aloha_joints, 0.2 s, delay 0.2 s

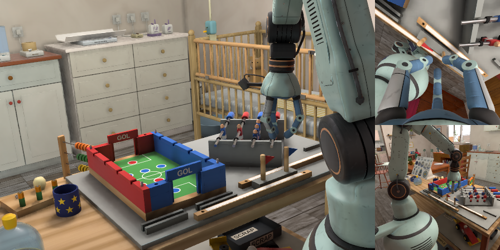R joints 111 10 126 18 52 42, -124 -343 141, 8 1 -100, -96 -25 -8, 24, tips 0 -20 147, 17 10 146, -17 10 146. Torso joints 163. Base. Camera 519 505 489, -41 -87 -29, -89 44 -7
[1.940, 0.177, 2.198, 0.317, 0.902, 0.732, 0.17, 0.000, -0.020, 0.147, 0.017, 0.010, 0.146, -0.017, 0.010, 0.146, 0.163, 0.000, 0.000, 0.000]

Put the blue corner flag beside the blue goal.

[1.961, 0.202, 2.216, 0.262, 0.824, 0.880, 0.16, 0.000, -0.020, 0.146, 0.017, 0.010, 0.146, -0.017, 0.010, 0.146, 0.163, 0.000, 0.000, 0.000]
